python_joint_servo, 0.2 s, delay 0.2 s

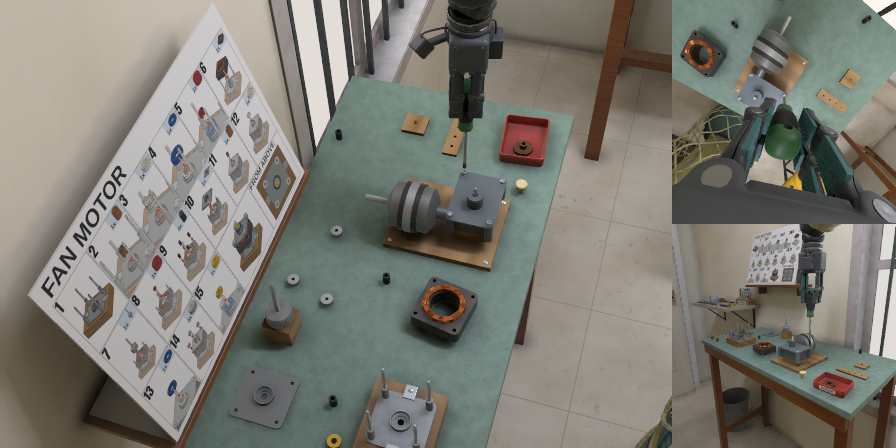R joints 96 48 87 113 -85 -89 -131, 683 -164 259, 1 2 -100, 27 -96 -2, 31. Torso joints 718. Camera 446 786 1278, 27 -53 -80, -93 -34 -9
arm.servo_j([1.682, 0.841, 1.522, 1.968, -1.489, -1.554, -2.284])
arm.gripper.move(0.031)
torso.move(0.718)

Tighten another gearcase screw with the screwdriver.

arm.servo_j([1.670, 0.839, 1.518, 1.963, -1.490, -1.548, -2.836])
arm.gripper.move(0.020)
